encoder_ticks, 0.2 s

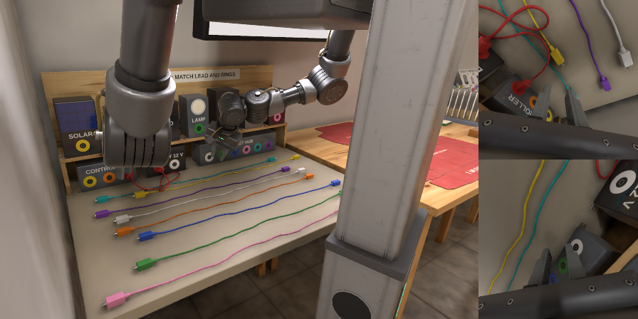R joints 16 28 -60 96 7 -77 122, 462 -219 60, 45 -19 -87, 85 40 34, 25. L joints 19 0 -29 78 -9 -84 60, 534 98 84, 23 3 -97, -39 92 -6, 25. Torso joints 918. Base. Camera -186 495 437, 57 -73 -38, -79 -62 2
2225,2364,1370,3145,2130,1176,3437,25,2261,2047,1719,2940,1951,1092,2732,25,918,0,0,2048

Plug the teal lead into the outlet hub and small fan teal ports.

2191,2361,1436,3150,2136,1103,3436,25,2290,2070,1617,2920,2034,1060,2824,25,917,0,0,2048
